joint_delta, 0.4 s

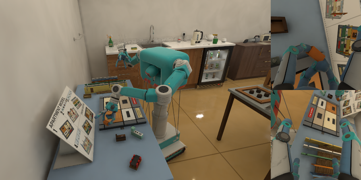R joints -4 56 47 144 -60 90 -86, 251 -301 244, 30 73 -61, 77 -56 -30, 126, tips 0 -73 123, 72 0 123, 0 72 123, -72 0 123. L joints 69 41 -61 83 -140 83 75, 641 240 74, 54 24 -80, 76 26 59, 72, tips 0 102 102, 24 0 124, 0 17 79, -24 0 124. Torso joints 377. Base. Camera 848 988 681, -44 -77 -46, -86 50 -2

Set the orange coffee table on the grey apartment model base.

L513454480594521551488499t500500500i489500496m500500500r511500496
